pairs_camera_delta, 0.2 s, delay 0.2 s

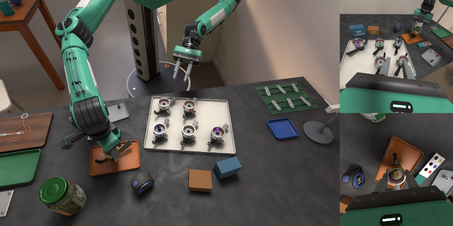R -205 129 640, 0 61 79, -72 -55 42, 49. L 42 -144 749, -31 95 -10, -94 -28 21, 34. Camera 655, 0 -61 -79

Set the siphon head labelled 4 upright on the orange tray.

R: position x=+0 y=+8 z=+12 grip=-10 | L: position x=+0 y=+0 z=+0
